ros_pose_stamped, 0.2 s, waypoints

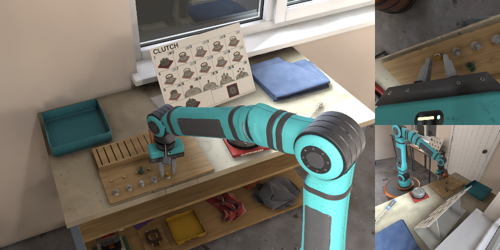R 641 60 42, 0 0 -100, 43 90 0, 29. Camera -161 671 1103, 57 -50 -65, -68 -74 -2
pose: {position: {x: 0.6413, y: 0.0600, z: 0.0420}, orientation: {x: -0.219, y: -0.976, z: -0.002, w: 0.000}}
gripper: {position: 0.0293}

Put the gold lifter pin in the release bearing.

pose: {position: {x: 0.6413, y: 0.0598, z: 0.0353}, orientation: {x: -0.219, y: -0.976, z: -0.001, w: 0.001}}
